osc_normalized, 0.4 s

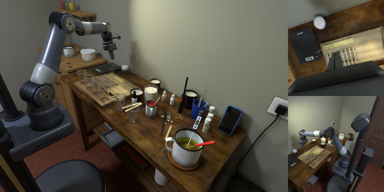R 631 192 186, 20 0 -98, 0 -100 0, 0. Base. Camera -57 -816 618, 61 58 -54, 71 -70 4

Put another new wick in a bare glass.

[-0.470, -0.117, 0.233, 0.000, 0.000, 0.000, 0.99, 0.000, 0.000, 0.000]
